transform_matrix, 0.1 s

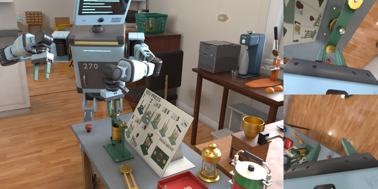R 497 -248 344, 50 -1 -86, -44 -86 -25, 70. L 601 123 200, -1 0 -100, 59 -80 0, 27. Base. Camera 1843 210 765, -93 4 -35, 4 100 2
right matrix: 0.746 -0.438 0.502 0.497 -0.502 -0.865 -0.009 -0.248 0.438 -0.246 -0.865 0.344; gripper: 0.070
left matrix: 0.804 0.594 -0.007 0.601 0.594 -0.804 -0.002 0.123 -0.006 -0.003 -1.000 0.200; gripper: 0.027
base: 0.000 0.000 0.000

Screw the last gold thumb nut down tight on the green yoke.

right matrix: 0.746 -0.438 0.501 0.497 -0.502 -0.865 -0.009 -0.248 0.437 -0.245 -0.865 0.344
left matrix: 0.988 0.151 0.001 0.602 0.151 -0.988 -0.003 0.123 0.000 0.003 -1.000 0.200; gripper: 0.017
